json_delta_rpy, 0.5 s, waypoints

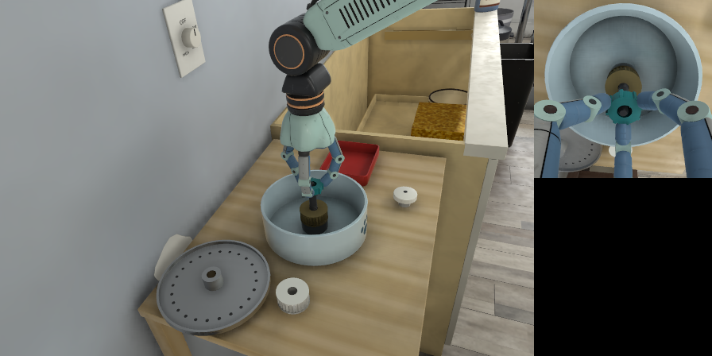R 472 6 955, 0 0 -100, -98 22 0, 30, tips 0 -22 145, 21 12 146, -19 12 146. Base. Camera 186 500 1373, 51 -65 -57, -83 -54 -13

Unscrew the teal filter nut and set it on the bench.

{"arm": {"position": {"x": -56.3, "y": 39.5, "z": 45.1}, "rotation": {"roll": 0.0, "pitch": -0.2, "yaw": -9.9}, "grip": 0.11, "thumb": {"thumb_x": 0.0, "thumb_y": 29.6, "thumb_z": -17.2}, "index": {"index_x": -39.1, "index_y": -23.5, "index_z": -31.9}, "middle": {"middle_x": 40.2, "middle_y": -20.0, "middle_z": -32.1}}, "base": {"forward": 0.1, "left": 0.0, "turn_left": 0.0}}
